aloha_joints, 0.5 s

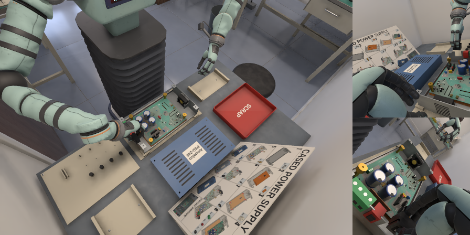R joints 27 57 -30 96 113 -78 -45, 438 -259 95, 13 -1 -99, 4 100 0, 15, tips 13 24 104, 18 50 106, 3 52 105. L joints 75 74 -105 124 -12 -9 127, 381 126 152, -13 -49 -86, -83 53 -18, 20, tips 13 -23 104, 18 -56 105, 4 -55 106. Torso joints 321. Base. Camera 699 -352 731, -31 37 -88, 65 75 8
[1.305, 1.292, -1.829, 2.157, -0.206, -0.163, 2.223, 0.25, 0.013, -0.023, 0.104, 0.018, -0.056, 0.105, 0.004, -0.055, 0.106, 0.478, 0.993, -0.529, 1.681, 1.971, -1.361, -0.792, 0.18, 0.013, 0.024, 0.104, 0.018, 0.050, 0.106, 0.003, 0.052, 0.105, 0.321, 0.000, 0.000, 0.000]

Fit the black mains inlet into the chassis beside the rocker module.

[1.303, 1.292, -1.828, 2.157, -0.206, -0.162, 2.223, 0.25, 0.012, -0.022, 0.105, 0.018, -0.056, 0.105, 0.004, -0.056, 0.106, 0.481, 0.975, -0.534, 1.661, 1.983, -1.370, -0.826, 0.01, 0.015, 0.039, 0.099, 0.018, 0.040, 0.102, 0.004, 0.049, 0.103, 0.321, 0.000, 0.000, 0.000]
